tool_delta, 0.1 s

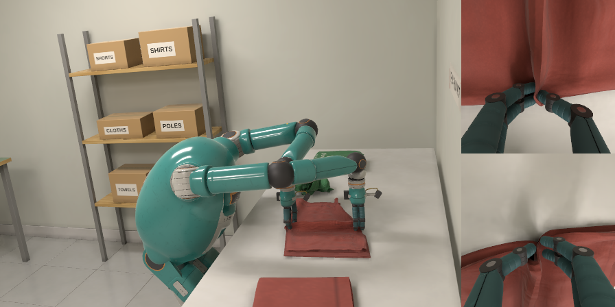R 376 779 1637, -1 100 -5, -16 -5 -99, 7, tips 0 -12 142, 12 11 144, -12 14 145. L 139 790 1718, 0 100 0, -34 0 -94, 0, tips 0 7 142, 12 -10 145, -12 -10 145. Base. Camera 809, -3 27 96, 99 11 0

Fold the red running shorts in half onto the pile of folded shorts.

R498501499498500507535t500482502i500518502m500516501 L500500503500500500500t500483491i500518492m500517493 B500500500
